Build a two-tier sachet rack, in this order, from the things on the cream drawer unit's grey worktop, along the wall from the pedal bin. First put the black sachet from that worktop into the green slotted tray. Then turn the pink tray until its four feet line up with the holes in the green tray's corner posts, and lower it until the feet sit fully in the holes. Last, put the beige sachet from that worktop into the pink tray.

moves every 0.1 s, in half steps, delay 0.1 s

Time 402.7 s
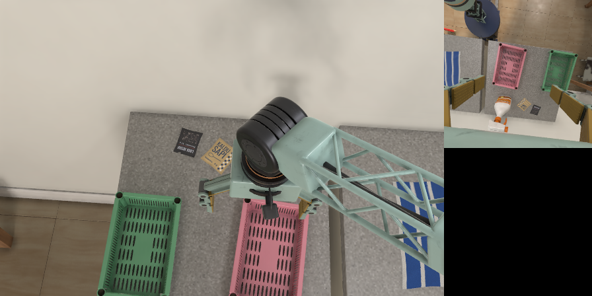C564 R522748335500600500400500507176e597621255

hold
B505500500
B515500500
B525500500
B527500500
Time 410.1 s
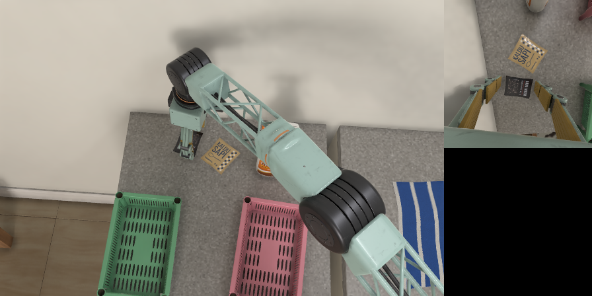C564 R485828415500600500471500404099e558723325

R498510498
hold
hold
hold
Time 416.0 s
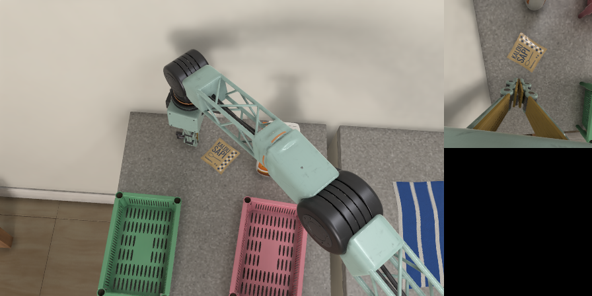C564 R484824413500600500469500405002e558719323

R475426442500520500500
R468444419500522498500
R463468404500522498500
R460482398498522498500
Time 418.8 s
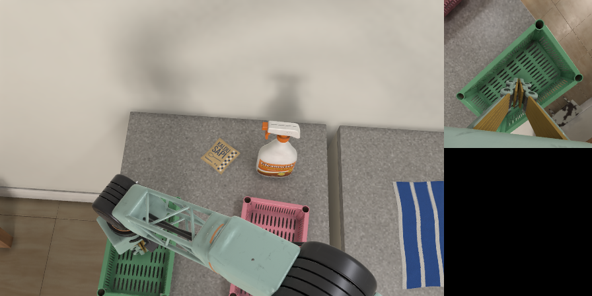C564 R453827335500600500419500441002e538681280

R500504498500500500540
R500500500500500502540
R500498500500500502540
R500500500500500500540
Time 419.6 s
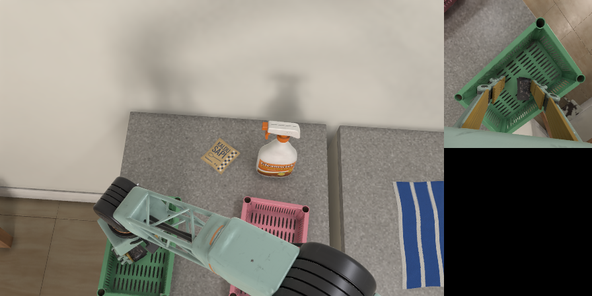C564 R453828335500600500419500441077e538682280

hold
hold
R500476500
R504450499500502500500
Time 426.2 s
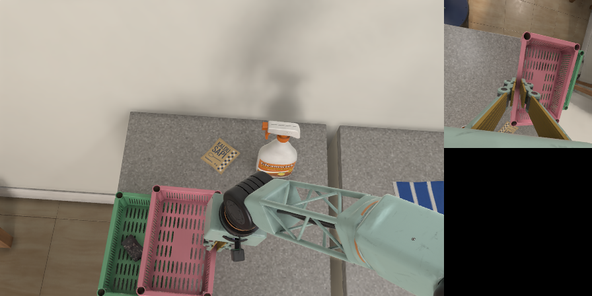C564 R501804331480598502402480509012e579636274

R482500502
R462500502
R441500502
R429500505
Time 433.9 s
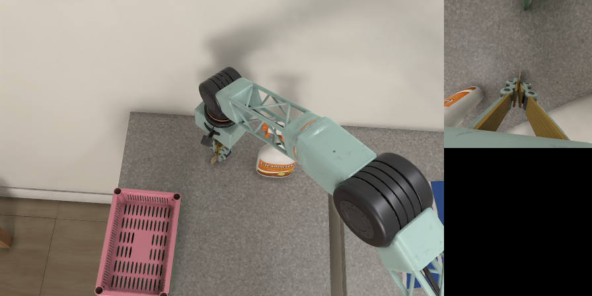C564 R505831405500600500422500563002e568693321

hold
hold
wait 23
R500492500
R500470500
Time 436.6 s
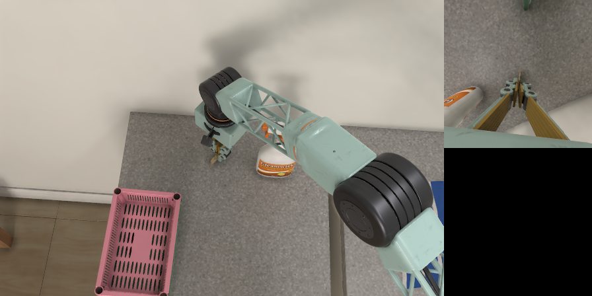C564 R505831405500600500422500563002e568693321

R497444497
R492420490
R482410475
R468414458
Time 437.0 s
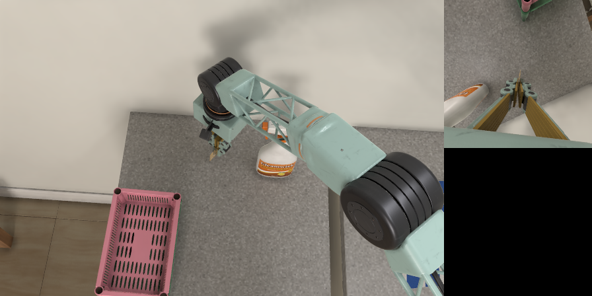C564 R503817403500600500422499563002e570687318

R457430442
R446452428
R439472419
R437488415
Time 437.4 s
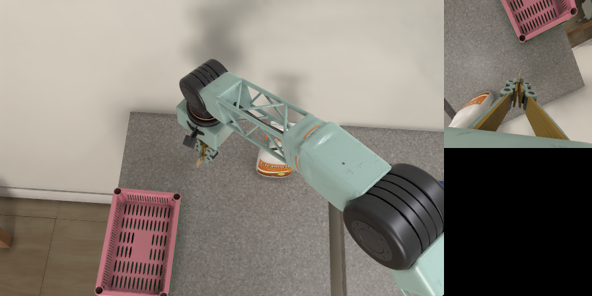C564 R494804389500600501422499563002e567676308

R437496415
R437500415
R435500416
R437498415
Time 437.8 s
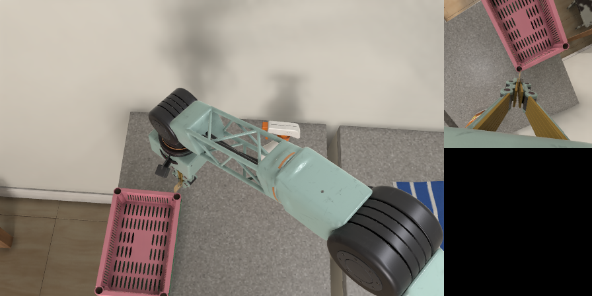C564 R478803369500600501422500563002e557671295

R437500415
R436500414
R437500415
R437502415
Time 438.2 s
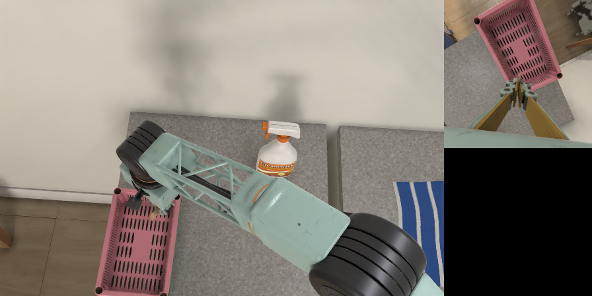C564 R466803352501600501422500563002e551670287

R442504422
R451506435
R466506454
R483506479
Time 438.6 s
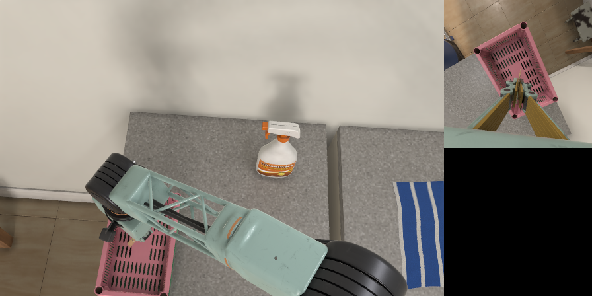C564 R454804336501600501422500563002e543671276

hold
R500500502
hold
hold
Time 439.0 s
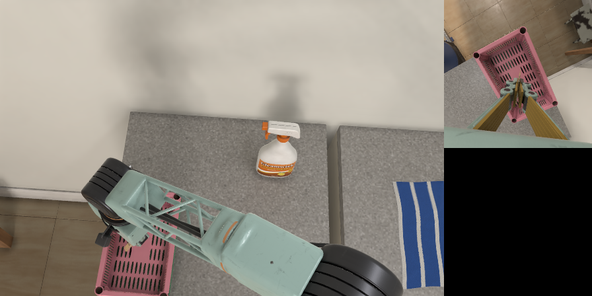C564 R453804335500600500422500563002e543671276

hold
hold
R500520498
R500542498
R500560500
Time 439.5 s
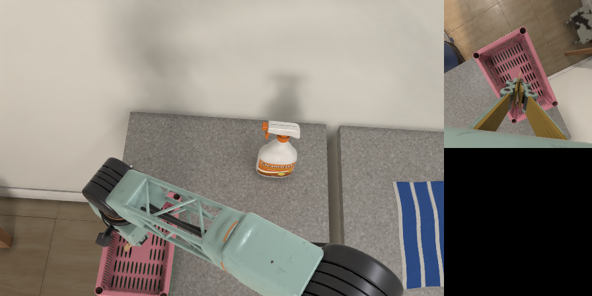C564 R453806335500600500422500563002e543672277

R502560500
R500550500
R500534500500500502540
R500514500500500502540
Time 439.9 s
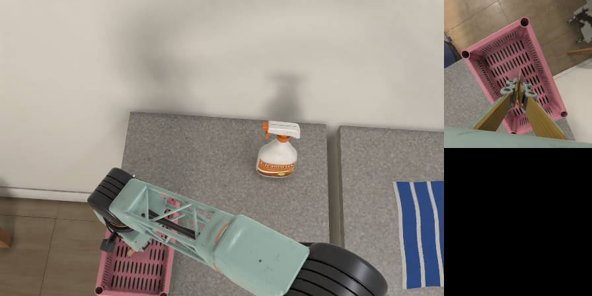C564 R453818335501600500422501563002e540678279

R500504500500500500540
R500500500500500500540
R500500500500500500540
R500500500500500500536
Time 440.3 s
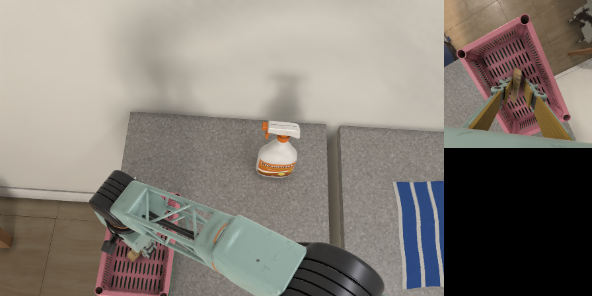C564 R453820335500600500422500563042e540678279

hold
hold
hold
hold
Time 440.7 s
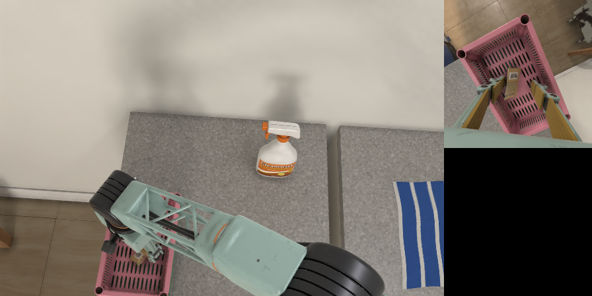C564 R453820335500600500422500563078e539678279

R500480500
R500458500
R500432500
R500418500500500500516
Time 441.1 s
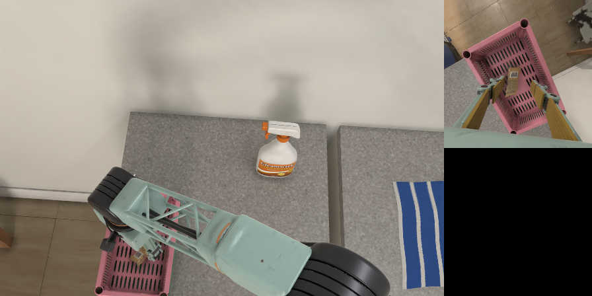C564 R453814335500600500422500563078e541676278

R500408500
R500406500500500500527
R500414500
R500422500500500498519
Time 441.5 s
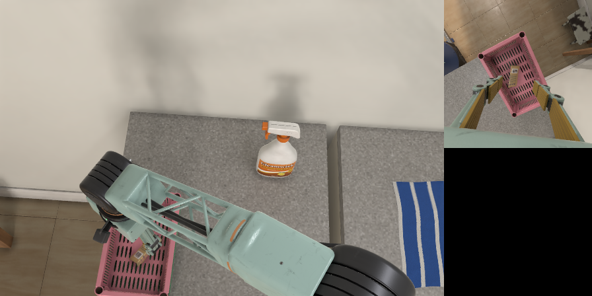C564 R453794335499600500422499563098e545667275

R500442500
R500462500
R500482500
R500496500
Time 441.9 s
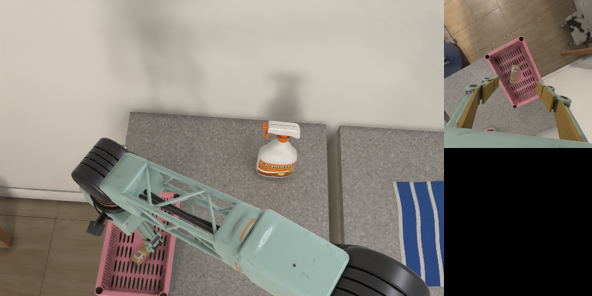C564 R453782335499600500422499563110e548663273

hold
hold
hold
hold
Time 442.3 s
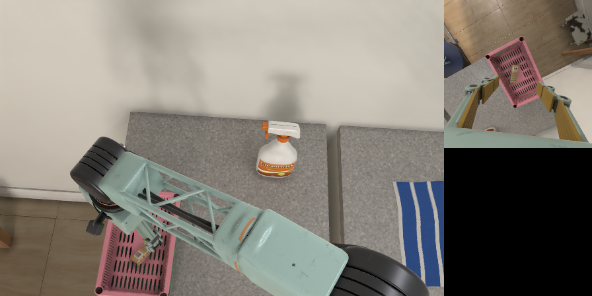C564 R453782335500600500422500563110e548663273

hold
hold
hold
hold
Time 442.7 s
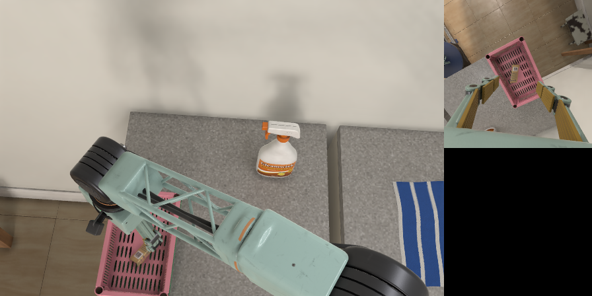C564 R453783335500600500422500563110e548663273

hold
hold
hold
hold
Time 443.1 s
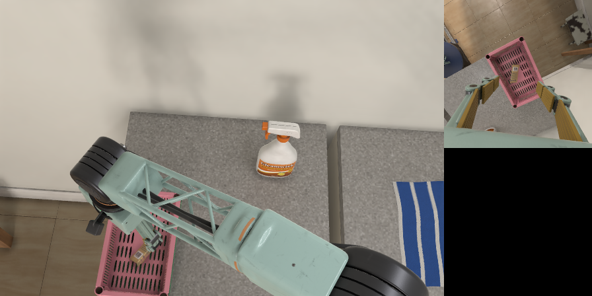C564 R453783335500600500422500563110e548663273

done
